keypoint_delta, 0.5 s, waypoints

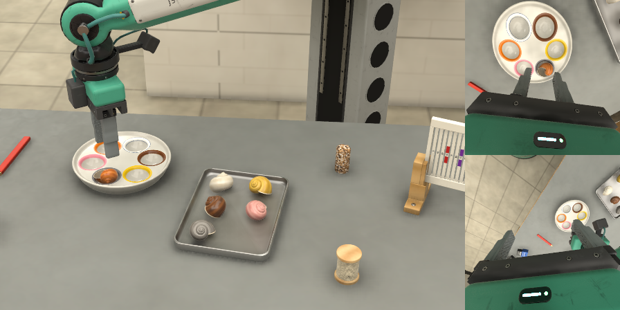R -187 447 1181, 0 100 0, 64 0 -77, 110. L -201 658 991, 2 100 -3, 44 -3 -90, 40. Camera 734, 0 57 82, 100 1 0

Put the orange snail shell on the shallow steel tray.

R500500500500500500500500500 L499543494506499501499500498
